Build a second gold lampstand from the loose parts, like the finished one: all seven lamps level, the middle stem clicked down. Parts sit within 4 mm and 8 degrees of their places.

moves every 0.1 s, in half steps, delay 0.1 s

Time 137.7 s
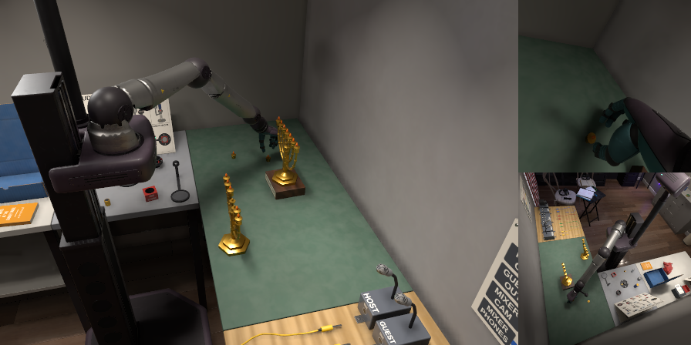C536 R512738631500600500573500569036t515521624i524572625m506572625r490540566l479539560e448625565

hold
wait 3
R496496498
hold
hold
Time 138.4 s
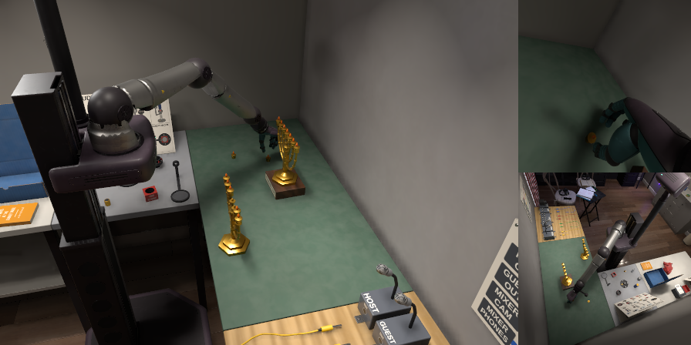C536 R511738631499600500573500569036t515521624i524572625m506572625r490540566l479539560e449625564

hold
R499508497
R499520497499500497500
R500538496
R502550496
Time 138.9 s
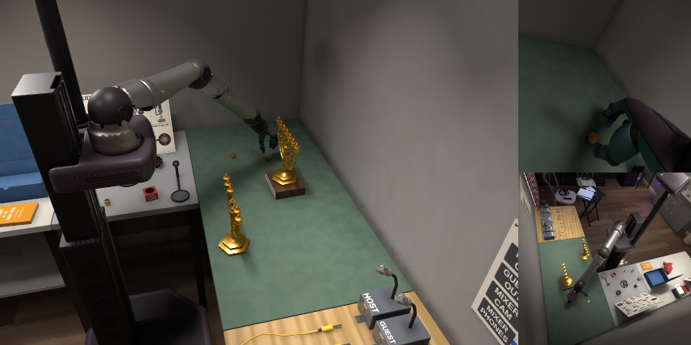C536 R511739631500600500573500569036t515521624i524572625m506572625r490540566l479539560e448626564

R502554496
R502550496
R499536497
R497524496
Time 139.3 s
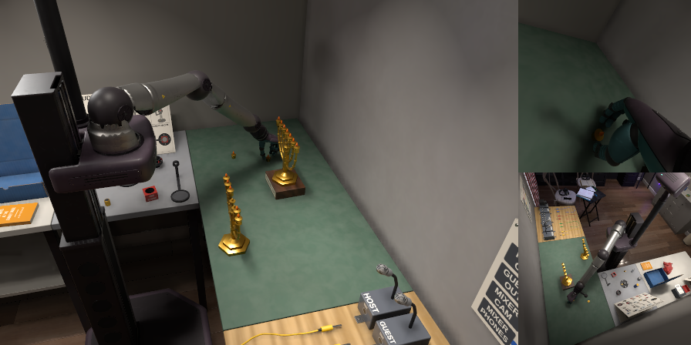C536 R512748631500600500573500569036t515521624i524572625m506572625r490540566l479539560e448636563

hold
hold
hold
R499500497t500505500i500495500m500496500
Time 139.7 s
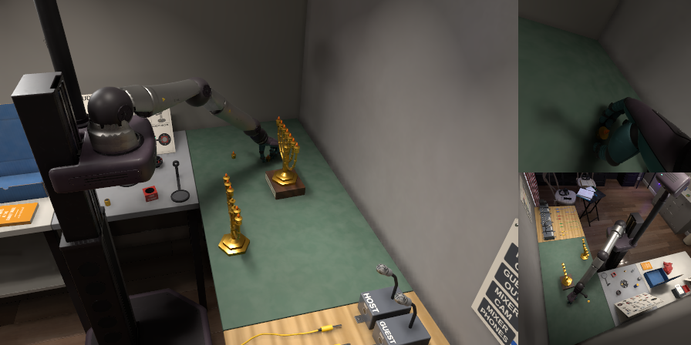C536 R512751631500600500573500569036t515521624i524572625m506572625r490540566l479539560e447640562

hold
R499498497i500495500m500496500
Rt500504500i500495500m500496500
Ri500495500m500496500
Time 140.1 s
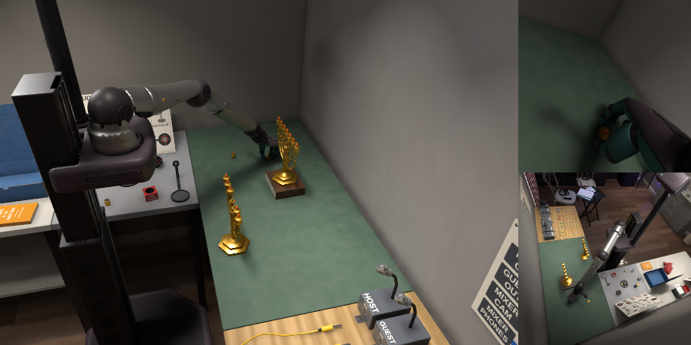C536 R512751631500600500573500569026t515526624i524567625m506568625r490540566l479539560e447641562

Rt500504500i500495500m500496500
Rt500504500i500495500m500496500
Rt500504500i500495500m500496500
Rt500504500i500495500m500496500
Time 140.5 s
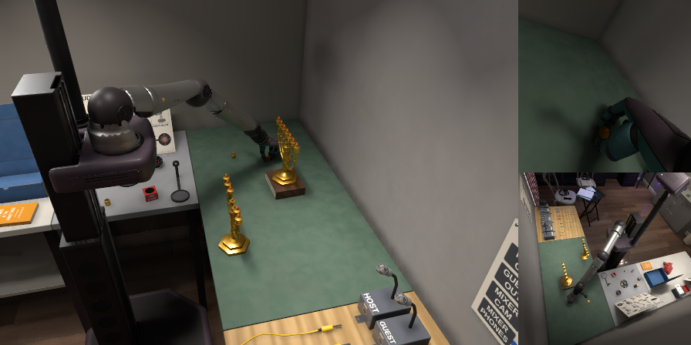C536 R512751631500600500573500569017t515530624i524561625m506563625r490540566l479539560e447641562

Rt500499500i500498500m500498500
Rt500506498i499497499m500498499l500501499
Rt501512496i498495498m500496498r500500497l501500498
Rt502517495i498493497m500494497l501500497
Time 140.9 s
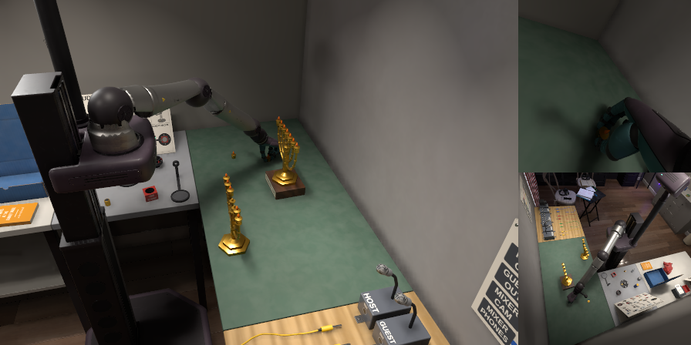C536 R512751631500600500573500569014t515531624i524558626m506561625r490540566l478539559e447641562

R499490497r500500497l501501497
R497482496t501511497r500500497l501500497
R499472497t501508498i499495498m500496498r500500497l501500498
R498462499r500500497l500500498
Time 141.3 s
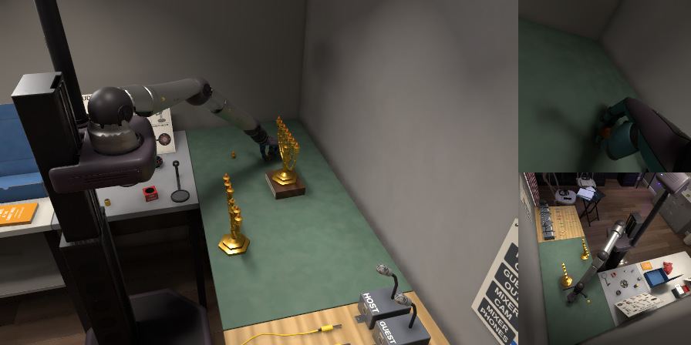C536 R512750631500600500573500569011t515533624i523558625m506560625r490540562l479539556e448639562

R499458497r500500497l500500498
R499456497l500500498
R497470496
Rm500496499r500501498l500501498
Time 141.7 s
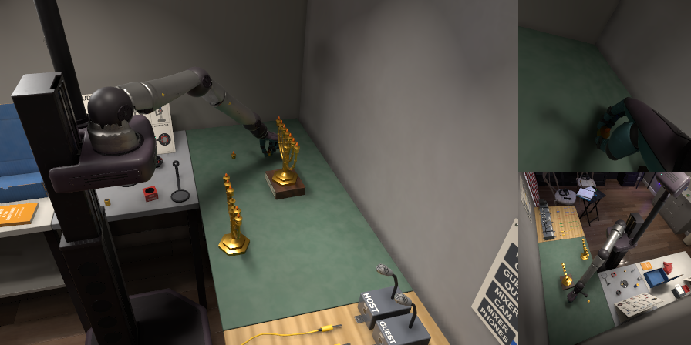C536 R512744631501600500573500569011t515533624i523558625m506560624r490540559l479539553e448632564

hold
R499496497
Rr499501499l500501499
hold
hold
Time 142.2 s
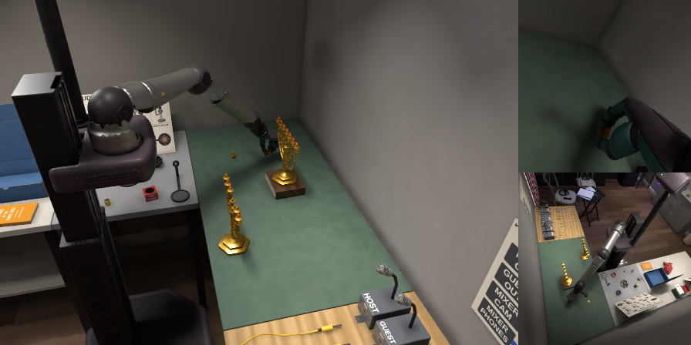C536 R512743631500600500573500569011t515533624i523558625m506561625r490541557l478541551e448630564

R499488497r500502499l500501500
R499478497
R498454499500504500500
R496430498500506500500
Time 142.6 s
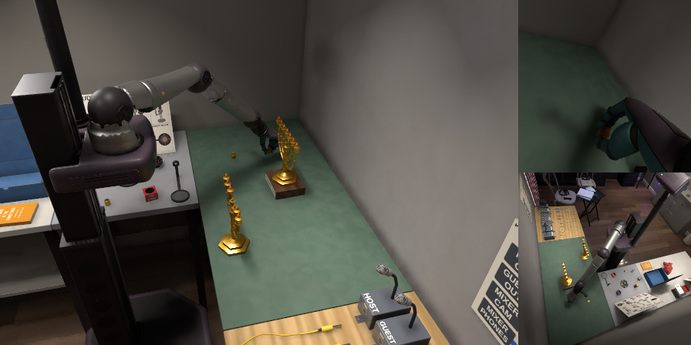C536 R512741631500600500573500569011t515533624i523558625m506561625r490543556l478542551e448629564

R496402498501508498500
R497380496501510498500
R499366497500514500500t500510497m500495498
R499358497500516500500t501511497i499494499
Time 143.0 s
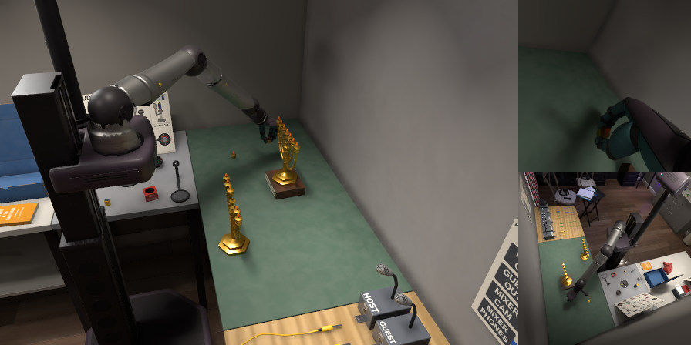C536 R512725631501600500576499565011t515533624i523558625m506561625r490543556l478542551e445615566

R499356497500516500500t501513496i499493498m500494497
R497356496501516498500m499493497
R497360492501516498500t501513496
R494366486500516500500
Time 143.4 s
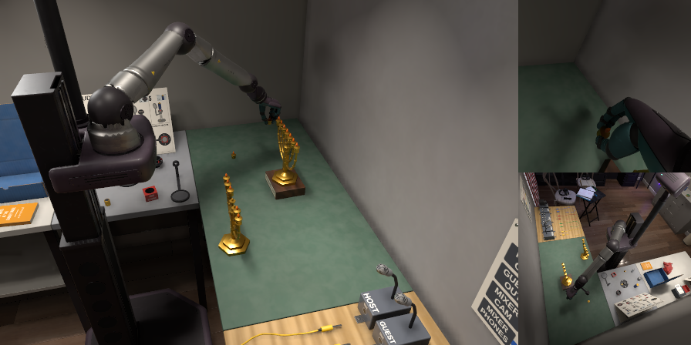C536 R512701631502600501582498558011t515533624i524558625m506560625r490543556l478542551e437597567

R491386466500514500500
R486410443500514500500
R481440414501516498500t501511497i499495498m500495498
R475464391501516498500t501512496i499494498m500494497
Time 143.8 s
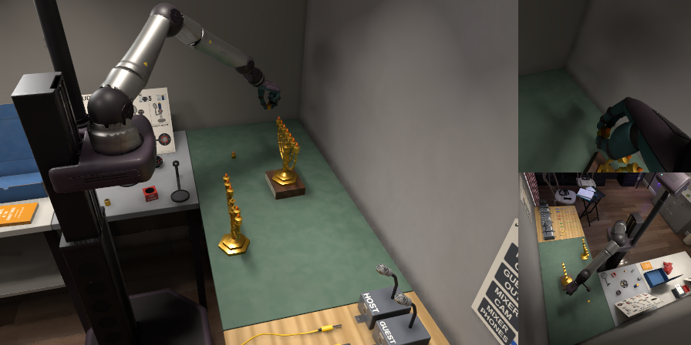C536 R510683625502600501586498550010t515534624i524558625m505560625r490543556l478542551e429583564

R471482373501516498500t501511497i499495498m500495498
R468492365500516500500t501512496i499494498m500494497
R467496359500516500500t500510497i499495498m500495498
R467498359500514500500t501512496i499494498m500494497
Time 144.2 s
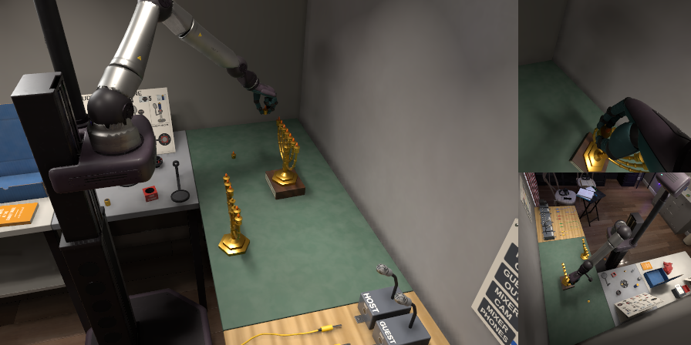C536 R506680604503600502591496542010t515534624i524558625m505560624r490543556l478542551e424570558

R468500357498514499500t501513496
R467500359498516499500
R468500357498516499500t500508498i499497499m500496499
R465498358500516500500t500509497i499496498m500495498
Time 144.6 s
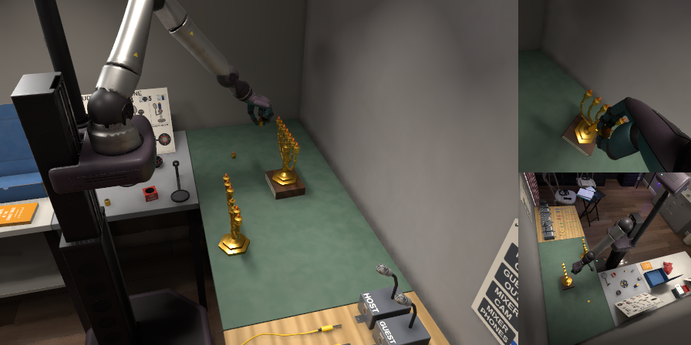C536 R501680581504600501594496533010t515534624i524557625m505561624r490543556l478542551e423560550

R465498358500516500500t500507498i499497499
R468498357501516498500
R467498359501514498500
R467500359500514500500i499496499
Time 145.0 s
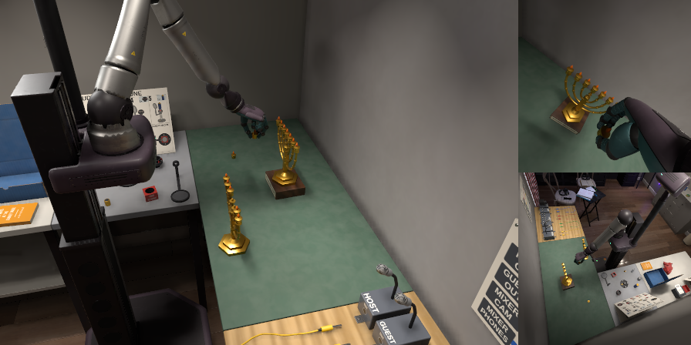C536 R496680557505600501597495525010t515534624i524558625m505561624r490543556l478542551e425553541

R467500359500516500500
R467500359500516500500
R467498359501516498500
R465498358501516498500
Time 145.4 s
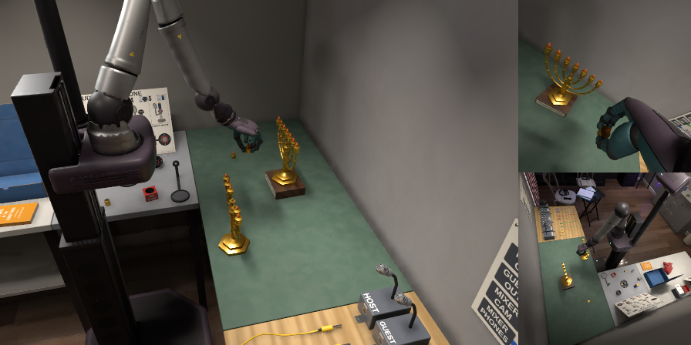C536 R491680534505600501599494516010t515534624i524557625m505561624r490543556l478542551e430548530

R465498358500516500500
R466500361498516499500
R468504365498516499500
R469512372501516498500
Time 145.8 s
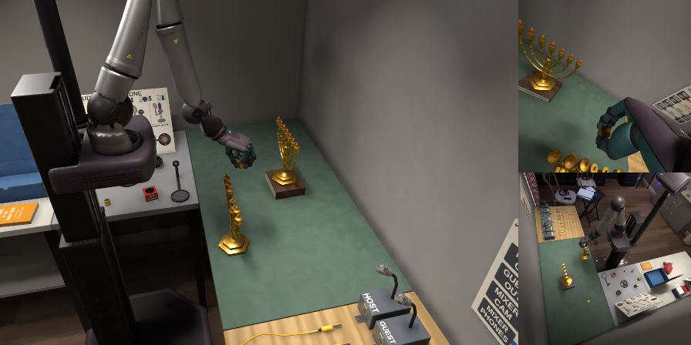C536 R485680510506600501600494507010t515534624i524557625m505561624r490543556l478542551e436545519

R473532391501514498500
R479552415501514498500e603562492
R485568445500514500500t500509497
R491572469498514499500t500508498m501495499
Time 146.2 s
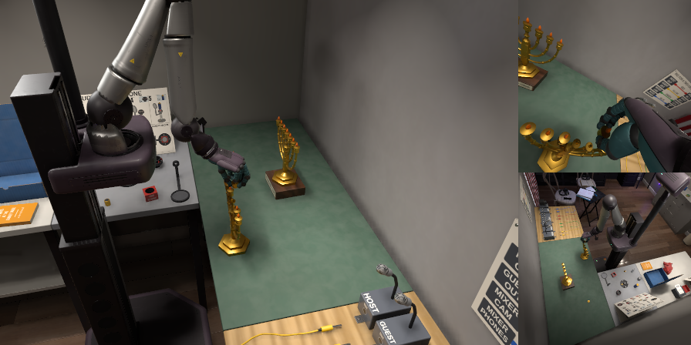C536 R481686493507600501600493498010t515534624i524557625m505561624r490543556l478542551e448550512

R495564484498510499500
R495548493
R496528495500504500500
hold
